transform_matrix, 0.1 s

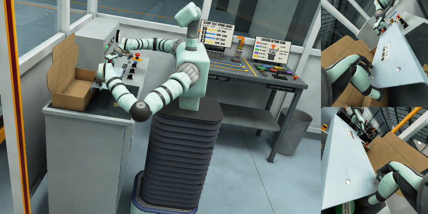R 498 -150 1019, 21 22 -95, 67 68 31, 10, tips 13 12 91, 18 35 53, 5 34 54. L 488 127 1023, 13 -23 -96, -48 83 -27, 31, tips 13 -10 91, 13 -70 92, 5 -37 62. Base. Camera 211 1509 1676, -4 -89 -46, -99 -3 15
right matrix: -0.712 0.670 0.211 0.498 0.703 0.675 0.224 -0.150 0.008 0.308 -0.951 1.019; gripper: 0.010; thumb: 0.013 0.012 0.091; index: 0.018 0.035 0.053; middle: 0.005 0.034 0.054
left matrix: -0.865 -0.484 0.128 0.488 -0.501 0.833 -0.234 0.127 0.007 -0.267 -0.964 1.023; gripper: 0.031; thumb: 0.013 -0.010 0.091; index: 0.013 -0.070 0.092; middle: 0.005 -0.037 0.062
base: 0.000 0.000 0.000

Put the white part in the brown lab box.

right matrix: -0.706 0.673 0.219 0.534 0.708 0.668 0.229 -0.127 0.008 0.317 -0.948 1.020; gripper: 0.009; thumb: 0.013 0.013 0.091
left matrix: -0.868 -0.479 0.128 0.526 -0.496 0.841 -0.217 0.150 -0.004 -0.251 -0.968 1.028; gripper: 0.030; index: 0.012 -0.069 0.091
